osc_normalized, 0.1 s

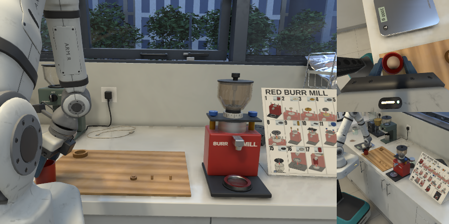R 88 414 857, -42 27 -87, 52 85 1, 54. Base. Camera 154 -308 1158, 39 90 -21, 92 -39 2

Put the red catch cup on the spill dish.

[0.000, 0.000, 0.035, 0.000, 0.000, 0.000, 0.22, 0.000, 0.000, 0.000]
